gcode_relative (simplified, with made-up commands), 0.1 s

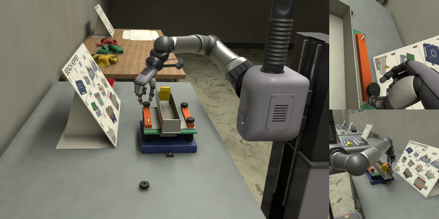R 418 -168 124, -2 -1 -100, 77 63 -2, 19, tips 12 17 105, 13 61 105, 6 36 61, -9 34 54. Base. Camera 476 884 522, -11 -92 -38, -99 10 4

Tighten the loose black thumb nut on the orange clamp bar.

G91 G1 X0.0 Y0.0 Z0.0 A0.0 B-0.1 C12.0 S19.0
M100 (middle) 0.0 0.2 1.1
M100 (ring) 0.0 0.0 0.9
